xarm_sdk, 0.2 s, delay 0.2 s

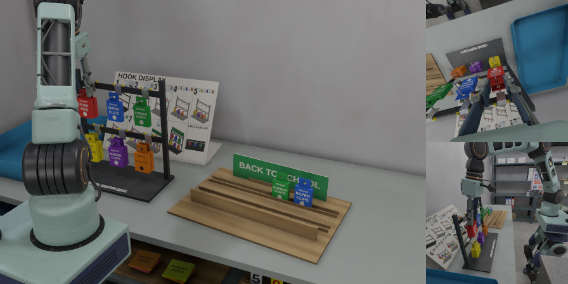R 521 368 307, 18 2 -98, -5 100 1, 34. Base. Camera -540 -628 780, 81 41 -43, 45 -89 -1
arm.set_servo_cartesian([521.4, 368.1, 306.8, 179.3, 10.6, -177.3])
arm.set_gripper_position(212)
base.move(0.0, 0.0, 0.0)

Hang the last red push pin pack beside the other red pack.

arm.set_servo_cartesian([521.1, 368.2, 306.9, 179.3, 10.7, -177.3])
arm.set_gripper_position(318)
base.move(-0.1, 0.0, 0.0)
